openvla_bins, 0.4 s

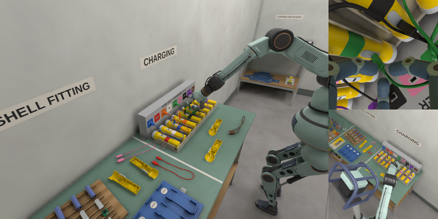R 174 -28 1157, -48 50 72, -73 -68 -1, 18, tips 0 -17 133, 15 9 132, -14 9 133. Base. Camera 679, -4 -85 -53

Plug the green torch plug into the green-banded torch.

134 121 118 128 128 128 34 128 128 128 128 128 128 128 128 128 128 128 128
